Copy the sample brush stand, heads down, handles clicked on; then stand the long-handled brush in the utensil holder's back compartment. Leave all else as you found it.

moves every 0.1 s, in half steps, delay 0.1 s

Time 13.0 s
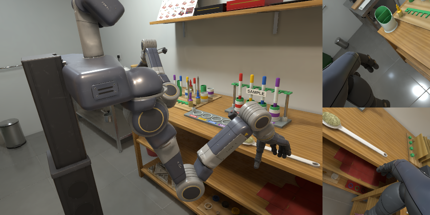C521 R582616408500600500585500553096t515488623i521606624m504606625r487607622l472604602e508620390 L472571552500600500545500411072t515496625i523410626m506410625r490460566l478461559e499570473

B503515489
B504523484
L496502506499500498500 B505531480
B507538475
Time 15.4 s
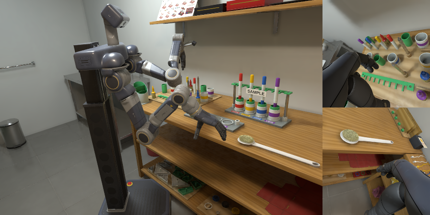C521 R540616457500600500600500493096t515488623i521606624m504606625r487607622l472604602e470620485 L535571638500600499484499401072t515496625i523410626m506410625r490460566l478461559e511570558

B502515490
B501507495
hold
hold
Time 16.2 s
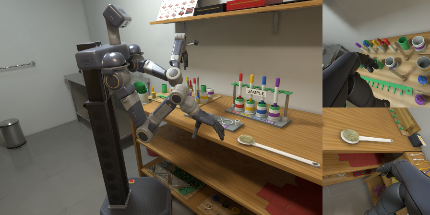C521 R539616458500600500600500491096t515488623i521606624m504606625r487607622l472604602e469620488 L538571639500600500482500402072t515496625i523410626m506410625r490460566l478461559e512570560

hold
hold
L501514523
L506530551500502500500
L509544575500504500500
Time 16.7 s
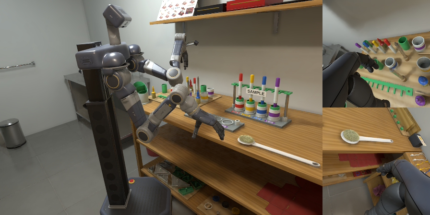C521 R539616458500600500600500491096t515488623i521606624m504606625r487607622l472604602e469620488 L538573643500600500482500402072t515496625i523410626m506410625r490460566l478461559e513571563

L511550587500506500500
L512556591500508500500
L512558591501510497500e518512555
L510562589501510497500e514516556
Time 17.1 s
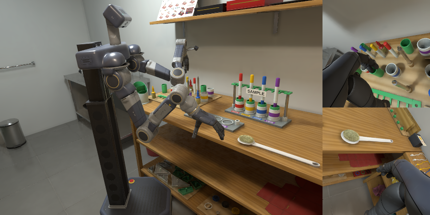C521 R539616459500600500600500491096t515488623i521606624m504606625r487607622l472604602e469620488 L541584661499600499477499403072t515496625i523410626m506410625r490460566l478461559e518574575

L511568585502510499500e510520556
L511576579502510499500
L509582568502510499500
L506588553502508499500
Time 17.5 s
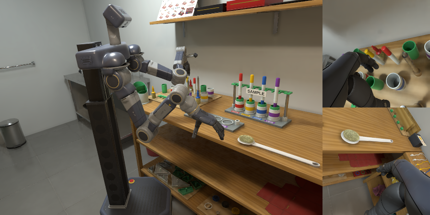C521 R539616459500600500600500491096t515488623i521606624m504606625r487607622l472604602e469620488 L544600679500600499470499405072t515496625i523410626m506410625r490460566l478461559e519579587

L503588535501506497500
L501574516e485532505
L499552504
L499526498
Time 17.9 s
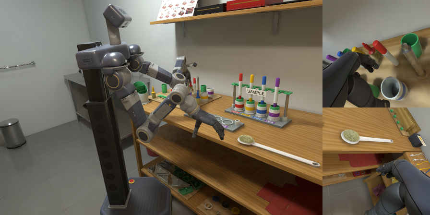C521 R539616459500600500600500491096t515488623i521606624m504606625r487607622l472604602e469620488 L546617686500600500466500406072t515496625i523410626m506410625r490460566l478461559e516586589

L497508499
hold
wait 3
L496496499
hold
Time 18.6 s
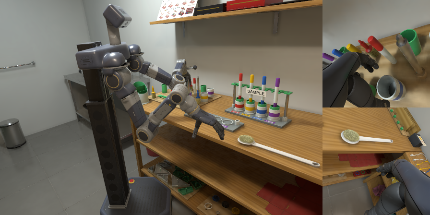C521 R539616459500600500600500491096t515488623i521606624m504606625r487607622l472604602e469620488 L545620686500600500466500406072t515496625i523410626m506410625r490460566l478461559e516587589

hold
hold
L500524500500502500500
L502548499
L499552498
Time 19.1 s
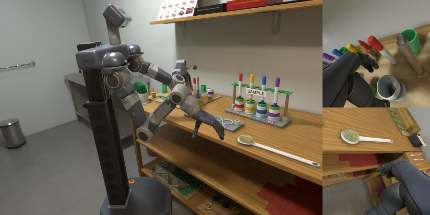C521 R539616459500600500600500491096t515488623i521606624m504606625r487607622l472604602e469620488 L546623686500600500465500406072t515496625i523410626m506410625r490460566l478461559e514589589

L497540499500500500500
L496522501
hold
L497498499500500500500
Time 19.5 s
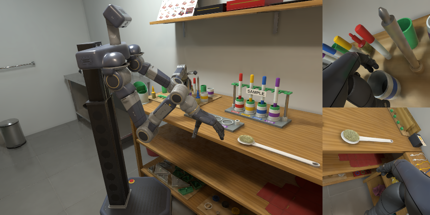C521 R539616459500600500600500491096t515488623i521606624m504606625r487607622l472604602e469620488 L546630686500600500465500406072t515496625i523410626m506410625r490460566l478461559e513592589

L499498498
Lt500498500i500503500m500504500
Lt500490500i500511500m500512500
Lm500512500
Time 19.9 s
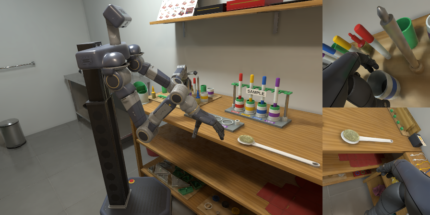C521 R539616459500600500600500491096t515488623i521606624m504606625r487607622l472604602e469620488 L546630685500600500465500406064t515493625i523414626m506415625r490460566l478461559e513592589

Lt500490500i500511500m500511500
Lt500496500i500505500m500505500
Lt500498499i500501499m500501499
Lt501490499i500503499m500503499r500500497l501499498
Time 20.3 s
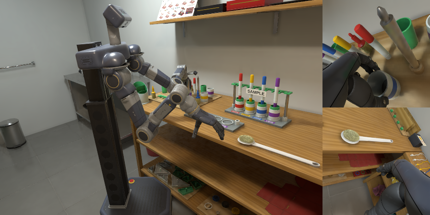C521 R539616459500600500600500491096t515488623i521606624m504606625r487607622l472604602e469620488 L546630685500600500465500406053t515490625i523421626m506422626r490460566l478461559e513592589

Lt501483498i500506499m500506498
L498494501t501483498i499507499m500507498r500500497l501499497
L498470501t501482498i499510499m500510498r500500497
L498442501500502500500r500500497l500500498e520470502
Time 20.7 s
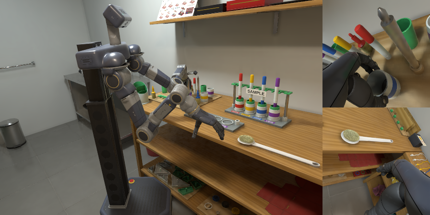C521 R539616459500600500600500491096t515488623i521606624m504606625r487607622l472604602e469620488 L546628686500600500465500406051t515487624i523421625m506422625r490460562l479460556e513591589

L497414499500506500500r500500497l500500498e527456506
L497396499500508500500r500500497l500500498e529450512
L497390499500514500500e529446518
L501390496500520500500r500499497l500499498e527442519
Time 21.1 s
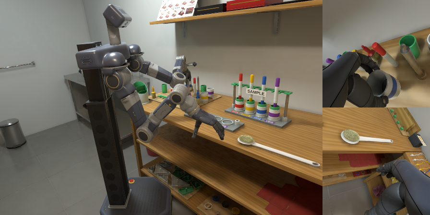C521 R539616459500600500600500491096t515488623i521606624m504606625r487607622l472604602e469620488 L546607685500600500459500409051t515488624i524421625m506423625r491460559l479460554e519581591

L508396480500524500500e522444510
L523410459500526500500e517450493
L538440435500530500500r499499499l500499499
L550472414500530500500
